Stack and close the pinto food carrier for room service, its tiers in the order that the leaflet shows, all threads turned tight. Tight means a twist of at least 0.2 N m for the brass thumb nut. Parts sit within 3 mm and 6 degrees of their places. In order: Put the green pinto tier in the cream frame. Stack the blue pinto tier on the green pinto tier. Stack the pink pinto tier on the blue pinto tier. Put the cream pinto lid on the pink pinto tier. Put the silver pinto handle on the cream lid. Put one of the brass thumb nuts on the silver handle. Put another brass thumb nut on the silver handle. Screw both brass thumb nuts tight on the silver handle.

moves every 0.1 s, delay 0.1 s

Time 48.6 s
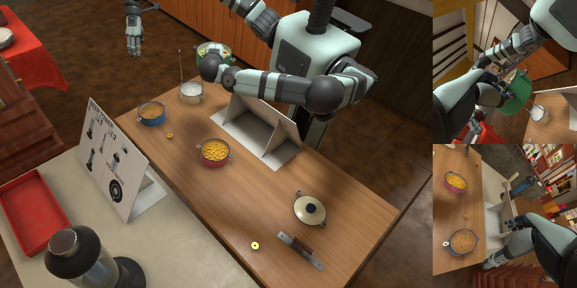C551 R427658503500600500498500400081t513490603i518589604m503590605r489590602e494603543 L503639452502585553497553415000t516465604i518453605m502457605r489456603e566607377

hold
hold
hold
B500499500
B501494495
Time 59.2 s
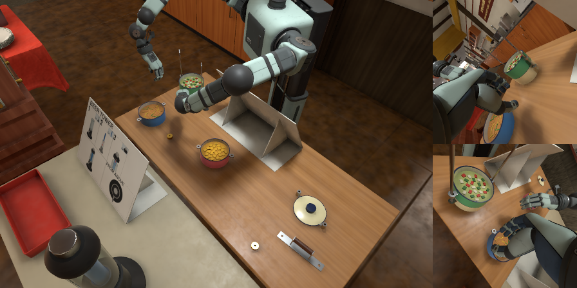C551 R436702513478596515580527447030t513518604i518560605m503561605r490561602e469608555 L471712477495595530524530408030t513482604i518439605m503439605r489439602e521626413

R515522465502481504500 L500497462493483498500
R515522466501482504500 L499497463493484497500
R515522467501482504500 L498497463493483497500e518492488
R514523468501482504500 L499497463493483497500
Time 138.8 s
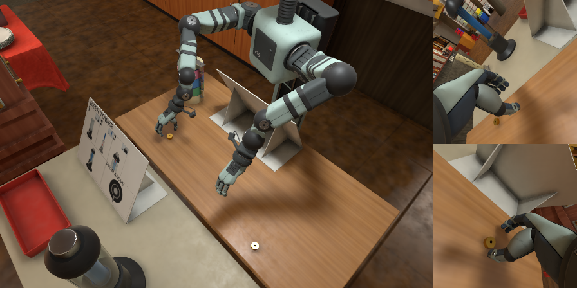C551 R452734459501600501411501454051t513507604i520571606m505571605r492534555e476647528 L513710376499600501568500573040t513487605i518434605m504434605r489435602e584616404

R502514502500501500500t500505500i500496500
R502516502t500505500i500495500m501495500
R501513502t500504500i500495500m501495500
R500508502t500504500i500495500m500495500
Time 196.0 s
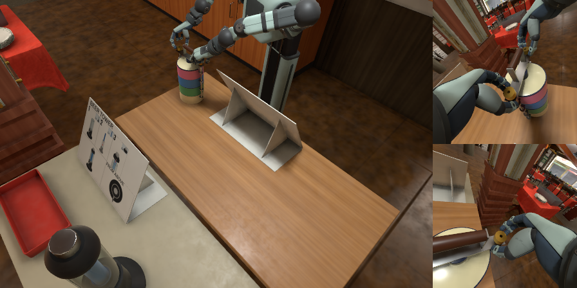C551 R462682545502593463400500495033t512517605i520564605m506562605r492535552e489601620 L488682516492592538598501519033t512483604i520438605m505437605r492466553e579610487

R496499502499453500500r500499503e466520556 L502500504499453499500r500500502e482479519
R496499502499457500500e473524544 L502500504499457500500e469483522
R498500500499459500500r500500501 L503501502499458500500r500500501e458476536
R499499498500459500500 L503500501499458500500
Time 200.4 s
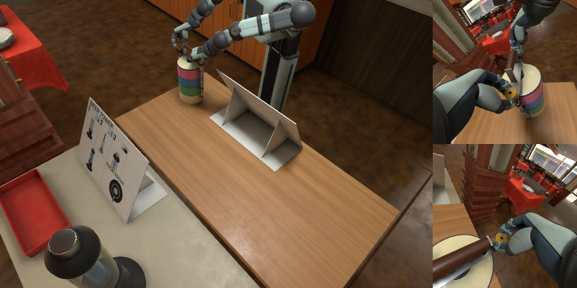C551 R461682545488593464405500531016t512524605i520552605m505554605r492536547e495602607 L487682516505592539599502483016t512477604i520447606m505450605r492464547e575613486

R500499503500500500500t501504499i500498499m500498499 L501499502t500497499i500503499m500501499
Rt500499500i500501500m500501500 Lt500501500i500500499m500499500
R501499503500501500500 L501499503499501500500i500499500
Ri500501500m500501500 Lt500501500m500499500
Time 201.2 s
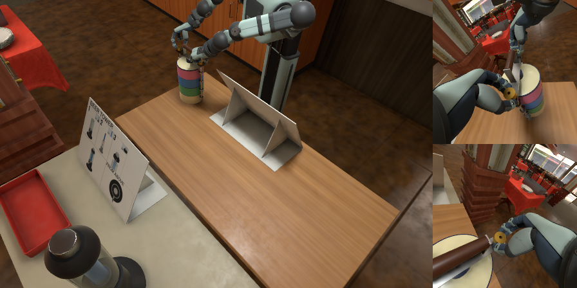C551 R461682545488593465405499531026t512519605i519558606m505559605r492536548e495602607 L487682516505592539599501484026t512481604i520442606m504444605r492464547e576613486

R501499502500487500500t500497500r500499504 L502499501500487500500t500503500m501491500r500501505
R500499501500476500500i501502500r500499505 L502500501500476500500t501500500m501498500r500501505
R498499502500463500500r500499504 L502499502500463499500m500501500r500501504
R497499502499454500500r500499503 L503499504500454499500r500501503
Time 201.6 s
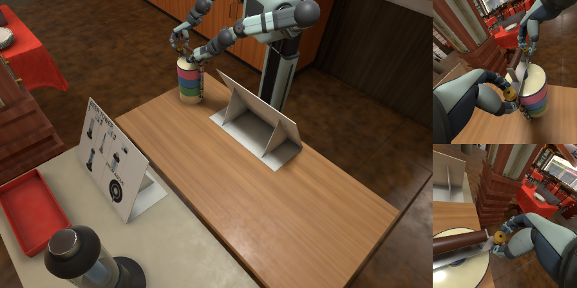C551 R462682545502593464400500495033t512516605i520563605m505562605r492534553e488601620 L488682516492592538598501520034t513484604i520438606m505437605r492466553e579610487

R497499502499454500500i500499500r500500502 L503500505499454499500t500499500e482480518
R497499501499457500500t500501500 L502500504499457499500r500500501e468479525
R497500499500458500500 L502500502499458500500e457471541
R498500498500458500500 L503500501499458500500
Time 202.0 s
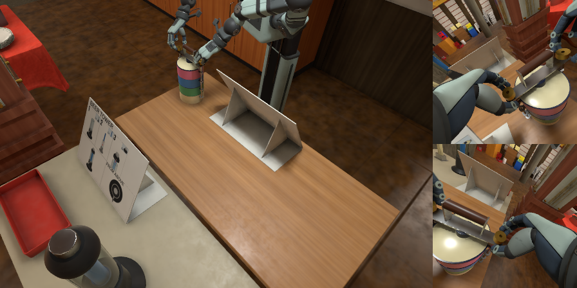C551 R461682545525593473425500433032t512517605i520562605m505562605r492534555e477609639 L488682517470592524564501577032t513483604i520438606m505438605r492466555e567599500

R499499498500458500500 L502499503499458500500
R500499498500455500500 L502499504499454500500
R501500498499451500500 L502499504499450500500
R501500498499456500500 L501500504499455500500e462506557
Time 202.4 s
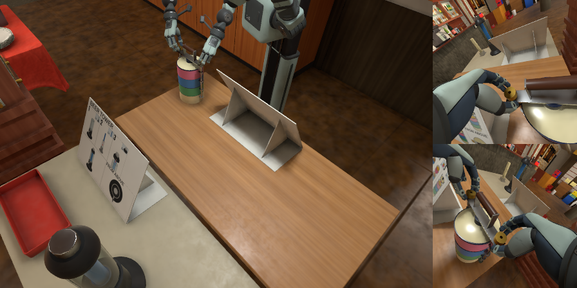C551 R461682545537593494486500401032t512517605i520562605m505562605r492534555e473616635 L488682517462592499500502600032t513483604i520438606m505438605r492466555e547592527

R501500497500466500500 L501500503499465500500e473507545
R503499498501480500500 L502499502499479500500
R504499500500492500500
hold
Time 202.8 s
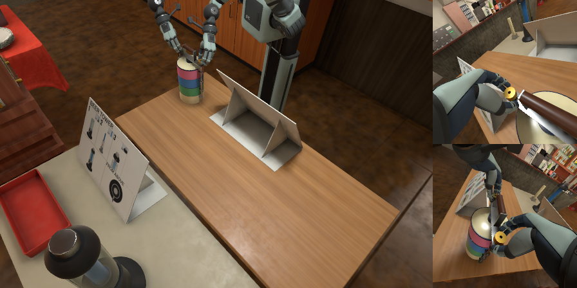C551 R461682545537593507520499402032t512517605i520562605m505562605r492534555e473619626 L488682518464592485466503594032t513483604i520438606m505438605r492466555e540594540

hold
hold
hold
R500499499501500500500t500504500i500498500m500497500 L500500499502500500500t500498500i500504499m500502500
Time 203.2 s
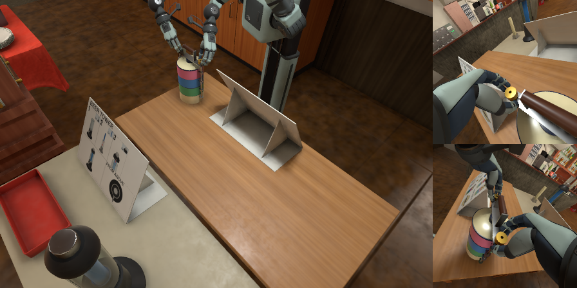C551 R461682545537593507520499402032t512517605i520562605m505562605r492534555e473620626 L488682518465592485467503594032t513483604i520438606m505438605r492466555e540594540

Rt500506500i500495500m500495500 L500500499t500496500i500507499m500504500
R501500498t500506500m500495500 L501500498501500501500t500496500m500504500
R501500498500501501500t500506500i500495500m500495500 Lt500496500i500504500m500504500
Rt500503500i500495500m500495500 L501499499t500497500i500504500m500504500
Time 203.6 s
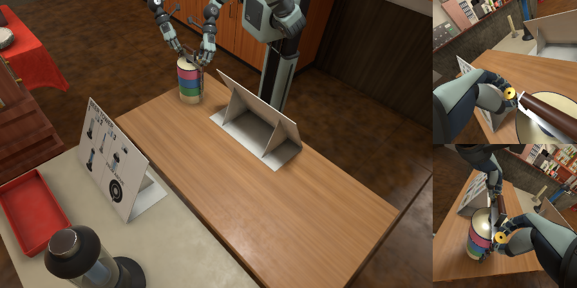C551 R461682544537593508519500402022t512522605i520557605m505556605r492534555e473620625 L488682517464592487466501594023t513479604i520444605m505442605r492466555e541594538

Rt500500499i500495500m500495500 L501499499t500497500i500504500m500504500
R501499499i500499500 Lt500501500i500499500m500504500
Rt501509498i499498499m500498499 Lm500504500
Rt501516497i499496499m500496498r500500498 Lm500505500
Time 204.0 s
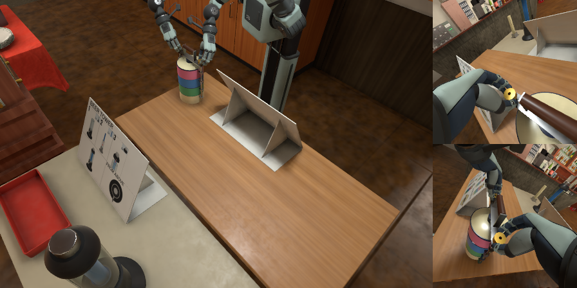C551 R461682544537593507519500402020t513521605i520554605m505553606r492534555e473620625 L487682517464592487467501594021t512480604i520445605m505447605r492466555e541594538

Rt501520495i499494498m500495497 Lt501495500i500502500m500500499
Rt501518495r500500497 Lt501490498i500505499m500502498r500500498
R501499499500502500500m500494497 L501500500501502500500t501493498
R501499500500512500500r500500498 L501500499501511500500t501493498m500504499r500500497
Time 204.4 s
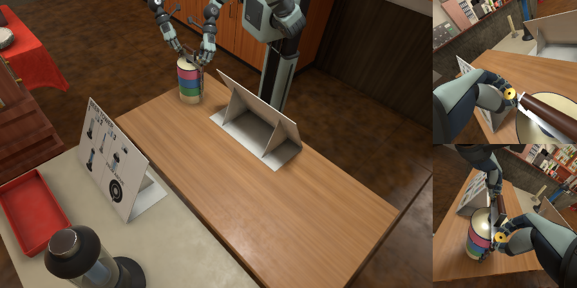C551 R461682544537593507518500402017t513524605i520554605m506554605r492534552e473620626 L487682517464592488468500595018t512477604i520446605m505447605r492466554e541594537

R501499501500524500500r500500498 L501500498500524500500t501492499i499505499m500505499
R501499502500537500500 L501500497500538500500t500491498r500500498
R500498503500547500500t501516495r500500498 L500500497501548500500r500500498
R500498502500547500500 L500500497501548500500r500500498
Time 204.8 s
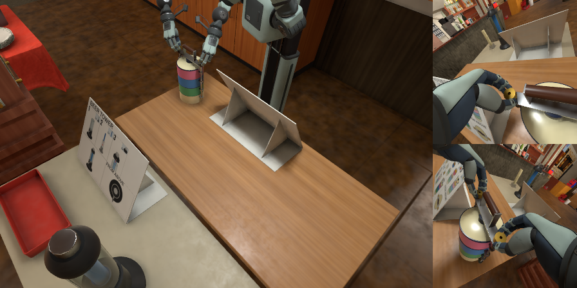C551 R461682545536593488465501406017t512525605i520555605m506554605r492534550e474614637 L487682517463593508521500598017t513477604i520447605m505447605r492466551e553590523

R501498502499544501500i499493498m499492497r500500498 L499500498500544501500r500500498
R500498503499543501500e511485494 L498500499500543501500
R501499503500542500500 L498500500500543500500t500489497i499505498m500505498r500499498
R501499502500543500500r500501499 L498500500500544501500t500490497m500504498
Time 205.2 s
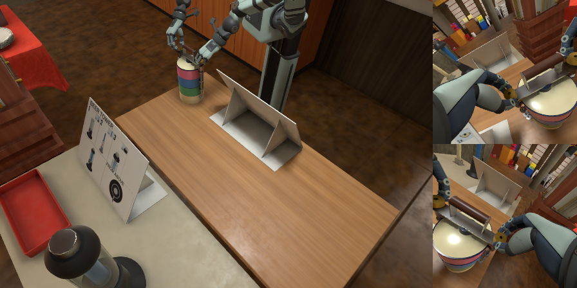C551 R461683545520593469415501447017t512525605i520555605m505554605r492534548e479607636 L487682517475592530576500565017t513477604i520447605m505448605r492466549e572599498

R502499503499547500500 L497500501500548501500
R502499503499549500500 L497499501499550501500t500490498i500504499m500503499r500499499
R502499503499543500500 L498499502499544501500
R501499504499533500500t503515495r499501499 L498499502499533501500t500488497i499505499m500504499
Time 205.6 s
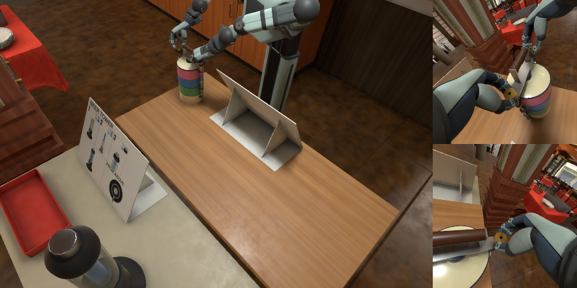C551 R461682545495593463401500513017t512525605i520554605m505554605r492535548e492601614 L487682516499592539600501500017t513477604i520447605m505448604r492464547e576610487

R500499504500520500500 L499499503499520501500t500487496i499507498m500505498
R500499504
Lt499491498i499505499m500503499r500499499
hold
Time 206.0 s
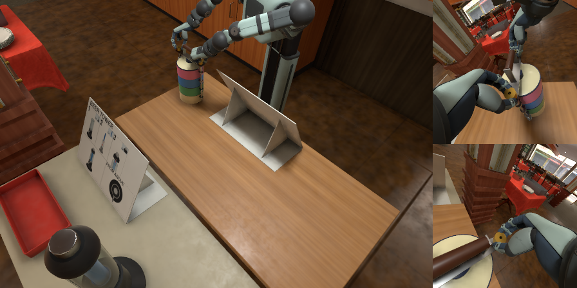C551 R461682545488593464405500530017t513524605i520554605m505554605r491536547e495602607 L486682516505592538599501483017t513477604i520447605m505448605r492464547e574611487

hold
Lt500491498
Rt501510498i499496499m500496499 Lt500495499i500503499m500502500
R500498503500501499500t500502500i500499500m500499500 Lt500499500i500501500m500501500
Rt500499500i500501500m500501500 L500499503500501500500t500501500i500499500m500499500
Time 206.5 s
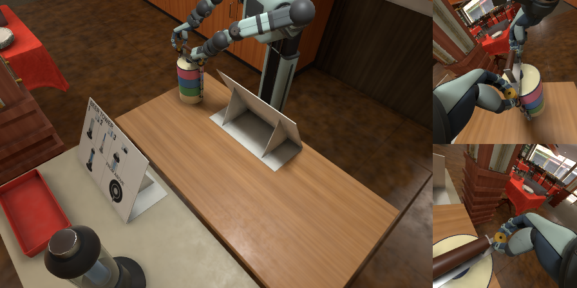C551 R461682545488593465405500531019t513523605i520554605m505554605r491536547e495602607 L486682516505592538599501483018t512477604i520446605m505447605r492463546e574611487

R500499503
Rt500500499i500501500m500501500 L501500502t500501500i500499500m500499500
Ri500501500m500502500 Li500498500m500498500
R501500501500499500500t500497500i500504500m500504500 Lt500504500i500496500m500495500
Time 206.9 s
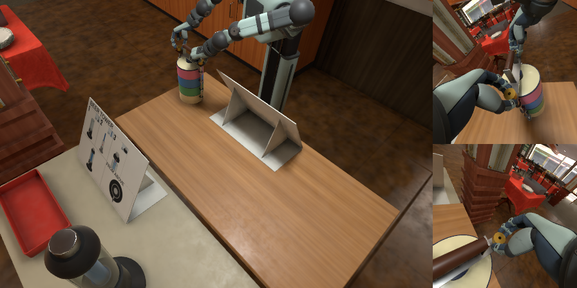C551 R460682545488593465405500531022t513521605i520556605m505555605r491536547e495602607 L486682517506592538598501482021t512479605i520445606m505446605r492463546e574611487

R502500500500498500500t500495500i500506500m500506500r500499503 L501499501500498500500t500505500i500493500m500491500r500502504
R502499500500493500500m500505500r500499504 L502499500500493500500i500495500r500503505
R500499500499484500500t500498500r500499504 L502499499500483500500t500501500m500496500r500502506
R499499501499473500500r501499505e477501533 L502499501500472500500r500501505
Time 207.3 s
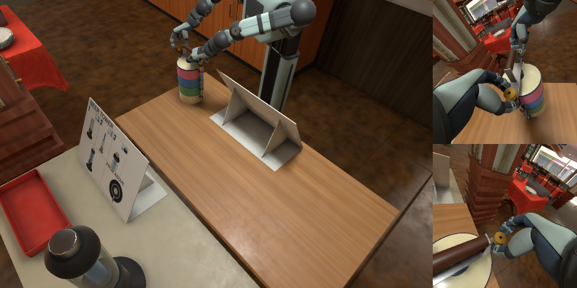C551 R461682544493593463402500519032t513516605i520562605m505561605r491535551e493601611 L487682516501592539600501495033t512483605i520439606m505438605r492466551e576611487

R498499502500460500500 L502499503500460499500m500501500r500500504
R497499502500453500500r500499503 L503499504499453499500e494481515
R496499502499455500500r500500502 L503500504499454499500e480484517
R497499500499457500500 L502500503499456500500e466481525
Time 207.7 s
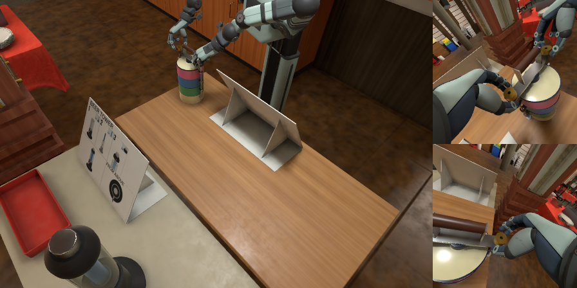C551 R461682545517593467410501456033t513516605i520562605m505561605r492534555e480606633 L487682517478592531582500557032t512483605i520439606m505438605r492466555e575604492

R498499498500458500500 L502500502499458500500
R498500498500459500500 L502499502499459500500
R499500498499457500500 L502499503499457500500
R500500498499453500500 L501499504499452500500
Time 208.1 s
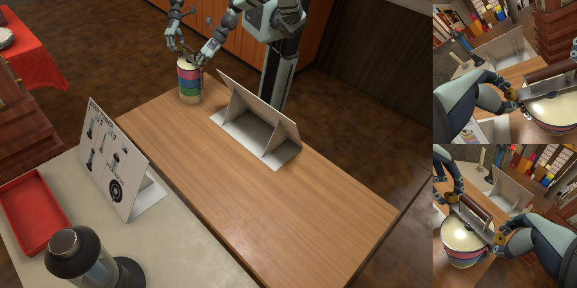C551 R460682544534592483455501411033t513516605i520562605m505561605r492534555e474614639 L487682517464592511532501595032t512483605i520439606m505439605r492466555e555593515

R500500497500451500500 L501500504499450500500e454502563
R501500497500458500500 L501500504499457501500e466506555
R503500498500470500500 L501500503500469501500e478507539
R504499499500484500500 L502499502500483500500
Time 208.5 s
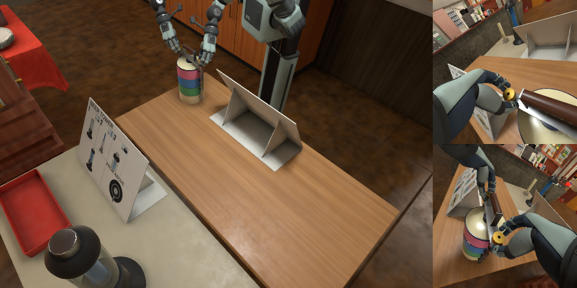C551 R460683544538592506515500401033t513516605i520562605m505561605r492534555e473620626 L487682518464592487470502595032t512483605i520439606m505439605r492466555e541594538

hold
hold
R501499501500500500500
hold
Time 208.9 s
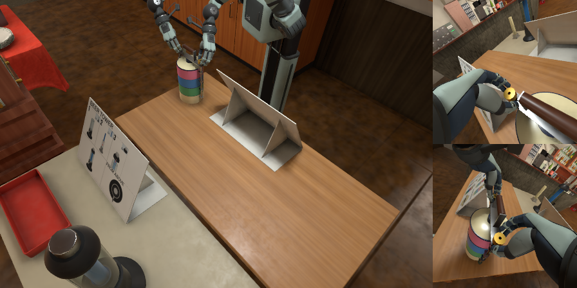C551 R460682544537592507520500402033t513516605i520562605m505561605r492534555e473620625 L487682518465592485466502594032t512483605i520439606m505439605r492466555e540595540

Rt500503500i499498500m500498500 Lt500498500i500502500m500501500
R502500501500500501500t500506500i499494500m500495500 L501499499501500500500t500495500i500506500m500505500
Rm500495500 L502499499502501501500t500495500
Rt500505500i500495500m500495500 Lt500495500i500506500m500505500
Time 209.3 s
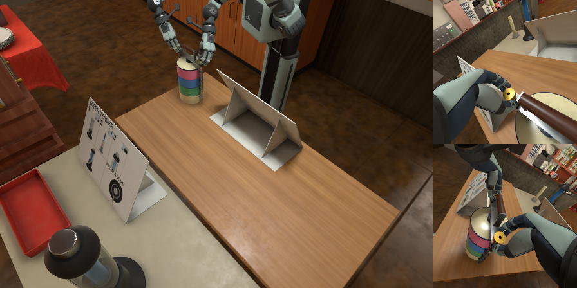C551 R460682544537593507520500402024t513521605i520557606m505557605r492534555e473620625 L487682517464592486466501594024t512479605i520443606m505442605r492466555e541594539

R502499500t500505500i500494500m500495500 L503500499t500495500i500506500m500505500
Rt500500499i500499500m500495500 L502500499t501500500i500506500m500505500
Rt500502500i500498500m500499500 Li500501499m500505500
R502500500t500507498i500496498m500498498 Lt500496499i500503499m501500500
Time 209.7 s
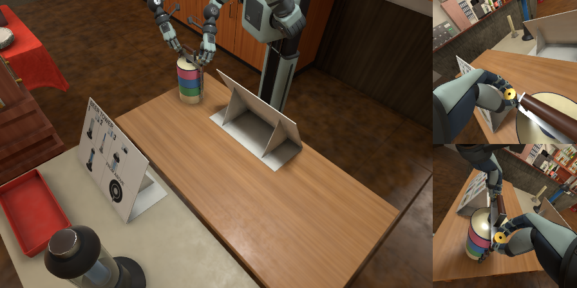C551 R460682544537593507520500402020t513522605i520555606m505554606r492534555e473620625 L487682517464592487467500594020t513480605i520448605m505447605r492466555e541594538

Rt501513497i499493498m500496498r500500497 Lt500489498i499504499m500501499r500500499
Lt501484496i499507498m500503498r500500497
R501499500i499495499 Lt501487497i499506498
Rm500495498r500500498 Li499507498m500504498
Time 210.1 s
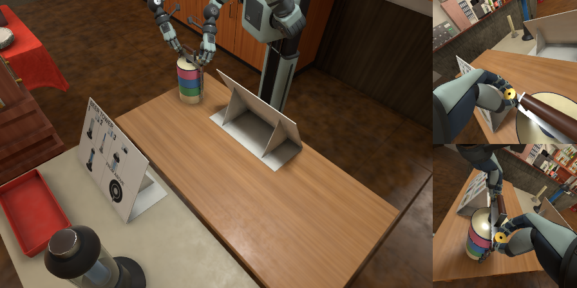C551 R460682544537593507520500402018t513524604i520554605m505554605r492534553e473620625 L487682517464592487467500594017t512477605i520448606m505447605r492466553e541594538

R501499499500503501500r500500498 L502499499500502500500r500500498
R501499500500512501500i499494498r500500498 L502500499500512500500t501487497r500500498
R501499501500523500500r500500498 L501500498500524500500r500500498
R500499502500538500500t501513496m499495498r500500498 L501500496501538500500r500500498
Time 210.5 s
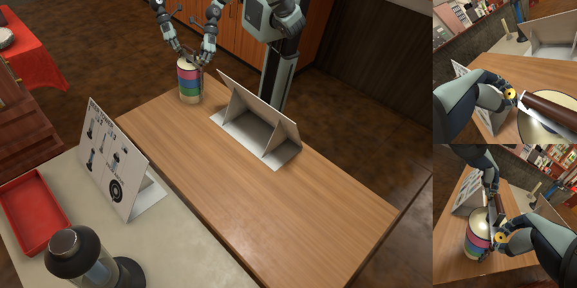C551 R460683544537593501501500400018t513524605i520554605m506554605r492534550e473618631 L487682517462592494485500599017t512477605i520448606m505447604r492466551e545592534

R500499503500548500500r500500498 L501500496501548500500i499508498m500504499r500500498
R501499503500547500500t502514496i499493498m500494498r500501498e505488522 L500500497500548500500t501486496r500499498
R500498503500543500500i499492498m500493497 L499500498500544500500t501485495i498509497m500505498
R500498503500542500500 L499500498500542501500r500499499e544526436
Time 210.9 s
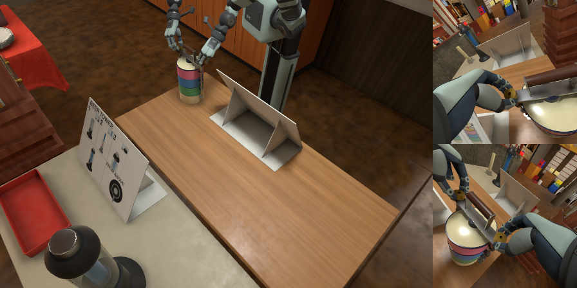C551 R461683545529593477437501423017t513524604i520554605m505554605r492535548e475612640 L487682517468593520552500585017t513477605i521448606m506447605r492465548e563592511

R501498503499542500500r500501499 L499500499501542501500r500499499
R502498503499541500500t501514496 L498500500500543501500
R502499503500545500500 L497499501499547501500
R502499503500549500500 L497499501499550501500
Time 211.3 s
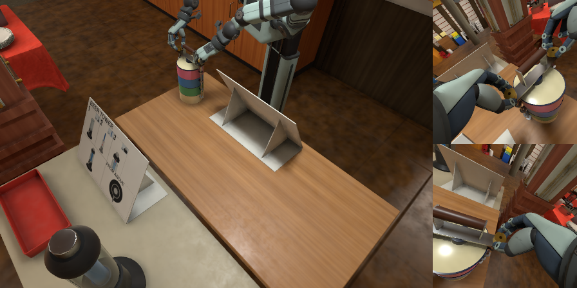C551 R461683545509593464403501477017t513524604i520554605m505554605r492536547e484603627 L487682516486592536594500535017t512477604i520448606m506447604r492464547e578607489

R502499503499544500500 L498499501500544501500
R501499504499534500500 L499499502500534501500
R501499505500521500500 L499499503499521500500
L500499502499508500500
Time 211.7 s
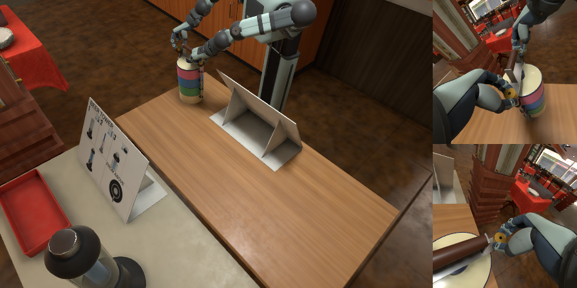C551 R461682545489593464404500528017t513523605i520553605m505553605r492536547e494602609 L486682516505592539599501484017t513477604i520447606m506447604r492464547e574612487

R500498504500502500500
hold
Rt501514496i499494498m500495498 Lt501487496i499509497
Rt500506498i499497499m500498499 Lt500494499i500504499m500502500
R500499503t500499500i500501500m500501500 Lt500501500i499500500m500499500
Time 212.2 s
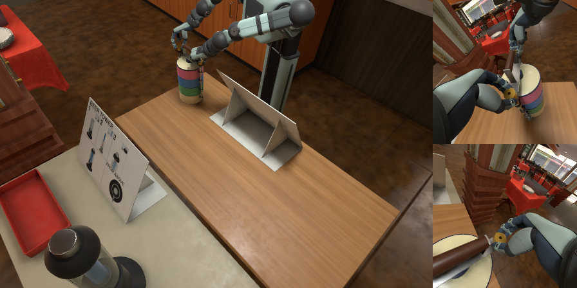C551 R461682545489593464405500530018t513523605i520554605m505553605r492536547e495602608 L486682516505592539598501483017t513477604i520447606m506447605r492464547e574612487

R500499503500500500500 L501499502500501500500i499499500
R500499503500501500500i500501500m500501500 Lt500501500
Rt500501500i500501500m500501500e504498498 Li500499500m500499500
R501500501500499500500t500499500i500502500m500502500 Lt500502500i500498500m500498500
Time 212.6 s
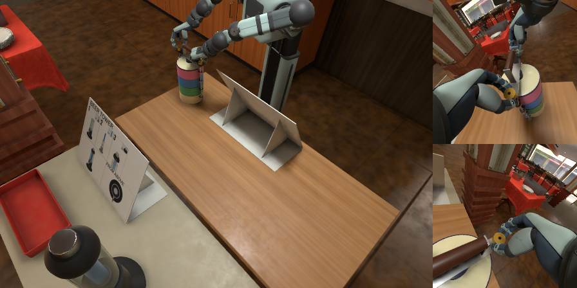C551 R460682545488593465405499531022t513520605i520555605m505554605r492536547e496602607 L486682516506592539598501482020t512478604i520445606m505445605r492464547e574612486

R501499501500498500500t500496499i500506500m500506500r500499501e503498500 L501499501500499500500t500505500i500494499m500494500r500500501
R502499501500497499500t500495499i500506500m500506500r500499504 L501499500500497500500t500505500i500493499m500492500r500501504
R502499500500490500500t500497500r500498505 L501499500499489500500t500503500r500501504
R500499500500480500500m500502501r500499505 L502499500499479500500i500498500m500498500r500501505
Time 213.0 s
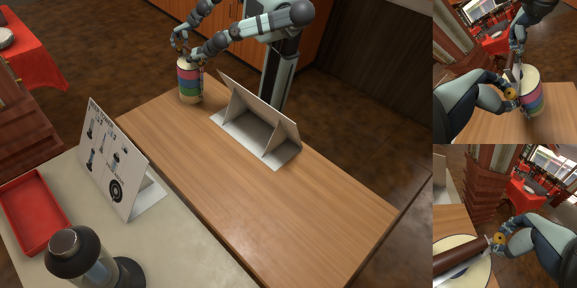C551 R461682545490593464404500526031t513517604i520561605m505560605r492535549e496600609 L486682516504592539599501486031t512483604i520439605m506439605r492465550e576611486

R498500502500467500500t500501500r500499504 L502499502500467500500r500501504
R497499502500456500500r500500503 L503499504500456499500r500501504e502485510
R497499502499453500500r500500502 L503500504500453499500e488483515
R497499502499456500500 L502500503499456500500e474481521
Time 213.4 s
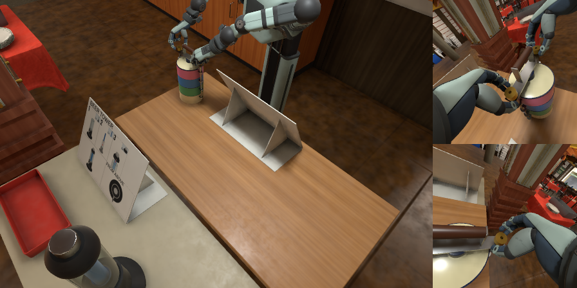C551 R461682545510593465404500473032t513517604i520562605m505561606r492534554e484602630 L487682516484592535591500540033t512483604i520438605m505438605r492466555e576606490

R497500500500458500500r500500501 L502500503499458500500
R498499498500458500500 L502500502499458500500
R499499499499459500500 L502499502499458500500
R499500499499457500500 L502499504499455500500e450487562
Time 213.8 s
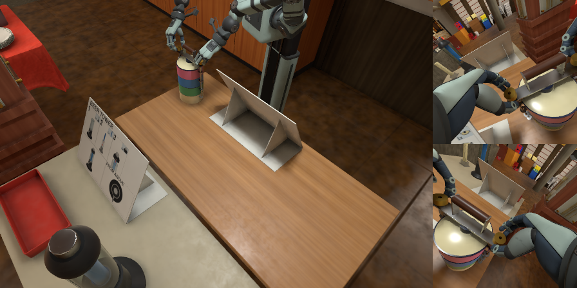C551 R460682545530593478440500420032t513517604i520562605m505561606r492534555e476610639 L487682516466592518549501587032t512483604i520438605m505438605r492466556e559594511

R500500498500451500500 L501499504499450500500
R501500497500453500500 L501500504499452500500e458504561
R502500497500463500500 L501500503499462500500e470507548
R503500499500476500500 L502499502500475500500
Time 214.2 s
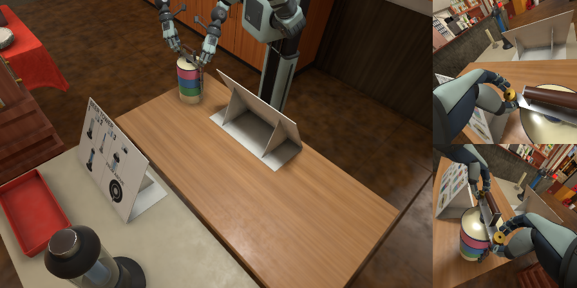C551 R460682544537593501505500400032t513517604i520562605m505561606r492534556e473618628 L487682517462592491482502598032t512483604i520438605m505438605r492466556e542594536

R503499500500489500500 L503499502500489500500
L502500501500497500500
hold
hold
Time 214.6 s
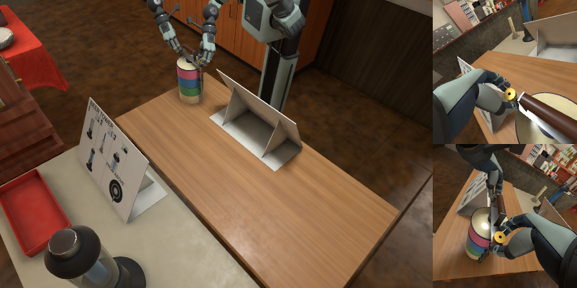C551 R460682545537593507520500402032t513517604i520562605m505561606r492534556e473619625 L487682517464592485466502594032t512483604i520438605m505438605r492466556e540595538

R502500500t499503500i499496500m500496500 L501500500501500500500t500497500i500503500m500502501
R503500500501501500500t499505500i499494500m500494500 L502499501502500500500t500495500i500505500m500504501
R503499499m500494500 L503499500t500495500i500505500m500505500
Rt500504500i500494500m500494500 Lt500496500i500505500m500506500
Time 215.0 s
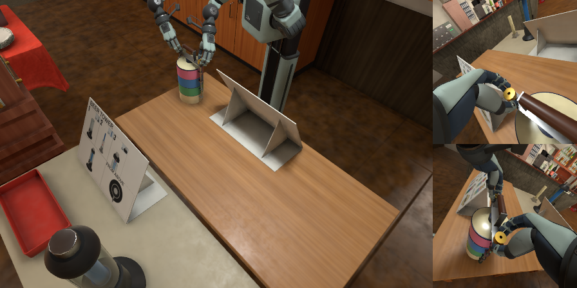C551 R460683545537593508519500402024t512520604i520557606m505557606r492534556e473619625 L487682518465593487466501594026t512480604i520442605m505441606r492466556e540595538

R501499499t500504500i500494500m500494500 Lt500496500i500505500m500506500
R501500499t500499500i500494500m500499500 L501500500500501500500t500501500i500505500m500505500
Rt500503499i500498499m500498498 Lt500501500i500503500m500506500
Rt501509498i499497499m500496498r500500498 Lt500496499i500502499m500502499
